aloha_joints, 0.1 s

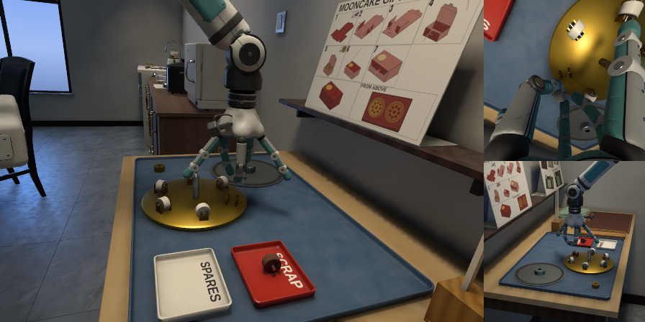R joints 25 30 105 0 45 -84, 533 -223 95, 0 0 -100, 52 85 0, 26, tips 0 -20 147, 107 -35 135, 12 16 146, -13 19 147, -106 -35 135. Torso joints 653. Camera 160 -697 342, 59 73 -34, 79 -61 7
[0.442, 0.521, 1.840, -0.003, 0.779, -1.460, 0.17, 0.000, -0.020, 0.147, 0.107, -0.035, 0.135, 0.012, 0.016, 0.146, -0.013, 0.019, 0.147, -0.106, -0.035, 0.135, 0.653]

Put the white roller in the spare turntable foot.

[0.443, 0.512, 1.881, -0.005, 0.731, -1.451, 0.16, 0.000, -0.018, 0.146, 0.110, -0.036, 0.132, 0.012, 0.016, 0.146, -0.012, 0.017, 0.146, -0.108, -0.036, 0.134, 0.653]
